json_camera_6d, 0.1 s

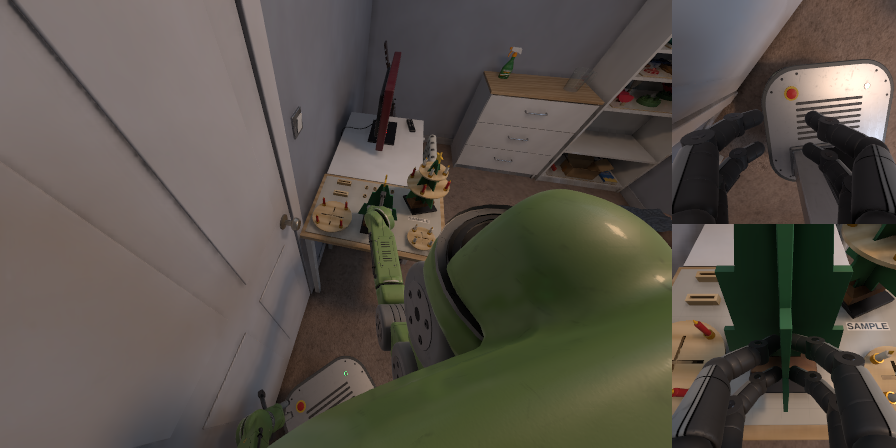R 178 -47 950, 18 -16 97, 97 17 -15, 4, tips 18 -9 146, 18 11 147, -18 11 147, -18 -9 147. L -213 702 838, 5 53 85, 91 -38 19, 39, tips 18 28 147, 18 -28 147, -18 -28 147, -18 28 147. Base. Head -31 53. Camera 1642, 0 -60 -80
{"right": {"position": [0.178, -0.047, 0.950], "rotation": [0.138, -0.974, -0.182, 0.975, 0.167, -0.150], "gripper": 0.004, "thumb": [0.018, -0.009, 0.146], "index": [0.018, 0.011, 0.147], "middle": [-0.018, 0.011, 0.147], "ring": [-0.018, -0.009, 0.147]}, "left": {"position": [-0.213, 0.702, 0.838], "rotation": [-0.421, -0.757, 0.500, 0.906, -0.379, 0.190], "gripper": 0.039, "thumb": [0.018, 0.028, 0.147], "index": [0.018, -0.028, 0.147], "middle": [-0.018, -0.028, 0.147], "ring": [-0.018, 0.028, 0.147]}, "base": [0.000, 0.000, 0.000], "head": [-0.544, 0.926]}

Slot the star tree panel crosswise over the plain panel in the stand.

{"right": {"position": [0.174, -0.035, 0.935], "rotation": [0.137, -0.974, -0.181, 0.975, 0.165, -0.150], "gripper": 0.008, "thumb": [0.018, -0.012, 0.145], "index": [0.018, 0.014, 0.146], "middle": [-0.018, 0.014, 0.146], "ring": [-0.018, -0.013, 0.146]}, "left": {"position": [-0.213, 0.702, 0.838], "rotation": [-0.421, -0.757, 0.500, 0.906, -0.379, 0.189], "gripper": 0.040, "thumb": [0.018, 0.028, 0.147], "index": [0.018, -0.028, 0.147], "middle": [-0.018, -0.028, 0.147], "ring": [-0.018, 0.028, 0.147]}, "base": [0.000, 0.000, 0.000], "head": [-0.542, 0.926]}
